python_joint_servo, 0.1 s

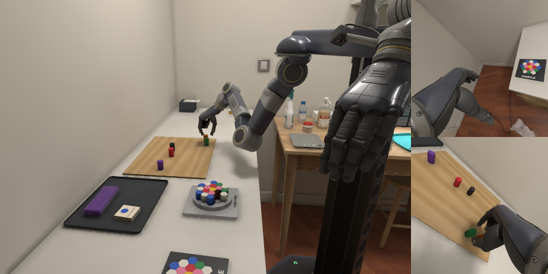R joints 46 31 61 102 7 -101 -62, 165 -600 76, 0 0 -100, 74 -67 0, 17, tips 15 24 124, 15 69 125, 6 44 74, -10 40 66, -21 39 60. L joints 44 88 -52 89 62 -98 33, 559 239 353, 0 0 -100, -100 0 0, 96, tips 15 12 123, 21 -106 124, 4 -106 125, -13 -107 122, -28 -104 102. Torso joints 602. Base. Camera 957 401 522, -58 -74 -34, -79 62 -1
right.servo_j([0.801, 0.538, 1.056, 1.784, 0.117, -1.764, -1.089])
right.gripper.move(0.017)
right.move_thumb(0.015, 0.024, 0.124)
right.move_index(0.015, 0.069, 0.125)
right.move_middle(0.006, 0.044, 0.074)
right.move_ring(-0.010, 0.040, 0.066)
right.move_little(-0.021, 0.039, 0.060)
left.servo_j([0.774, 1.527, -0.912, 1.558, 1.081, -1.710, 0.575])
left.gripper.move(0.096)
left.move_thumb(0.015, 0.012, 0.123)
left.move_index(0.021, -0.106, 0.124)
left.move_middle(0.004, -0.106, 0.125)
left.move_ring(-0.013, -0.107, 0.122)
left.move_little(-0.028, -0.104, 0.102)
torso.move(0.602)
base.move(0.000, 0.000, 0.000)

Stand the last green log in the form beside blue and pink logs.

right.servo_j([0.776, 0.510, 1.073, 1.769, 0.129, -1.714, -1.072])
right.gripper.move(0.019)
right.move_thumb(0.015, 0.023, 0.124)
right.move_index(0.015, 0.070, 0.125)
right.move_little(-0.021, 0.039, 0.059)
